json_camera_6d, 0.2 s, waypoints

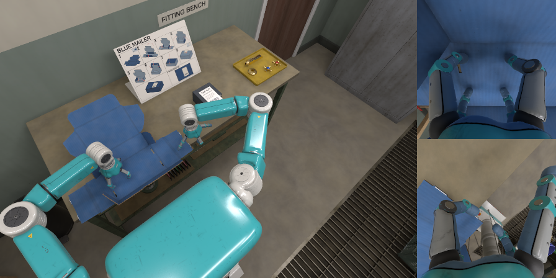R -65 -5 1092, 8 42 90, 61 69 -38, 35, tips 0 -25 111, 96 0 108, 0 24 111, -96 0 109. L -410 165 1013, -3 52 85, 11 -85 52, 84, tips 0 49 123, 49 0 123, 0 -49 123, -48 0 123. Base. Camera 1820, 3 -52 -85
{"right": {"position": [-0.065, -0.005, 1.092], "rotation": [0.784, -0.587, 0.201, 0.615, 0.693, -0.377], "gripper": 0.035, "thumb": [0.000, -0.025, 0.111], "index": [0.096, 0.000, 0.108], "middle": [0.000, 0.024, 0.111], "ring": [-0.096, 0.000, 0.109]}, "left": {"position": [-0.410, 0.165, 1.013], "rotation": [-0.994, -0.108, 0.029, 0.107, -0.847, 0.520], "gripper": 0.084, "thumb": [0.000, 0.049, 0.123], "index": [0.049, 0.000, 0.123], "middle": [0.000, -0.049, 0.123], "ring": [-0.048, 0.000, 0.123]}, "base": [0.000, 0.000, 0.000]}

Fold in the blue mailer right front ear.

{"right": {"position": [-0.034, 0.034, 1.079], "rotation": [0.781, -0.577, 0.240, 0.622, 0.682, -0.384], "gripper": 0.036, "thumb": [0.000, -0.025, 0.111], "index": [0.096, 0.000, 0.108], "middle": [0.000, 0.024, 0.111], "ring": [-0.098, 0.000, 0.107]}, "left": {"position": [-0.410, 0.171, 1.024], "rotation": [-0.994, -0.106, 0.033, 0.108, -0.849, 0.518], "gripper": 0.085, "thumb": [0.000, 0.049, 0.123], "index": [0.050, 0.000, 0.124], "middle": [0.000, -0.049, 0.124], "ring": [-0.052, 0.000, 0.124]}, "base": [0.000, 0.000, 0.000]}
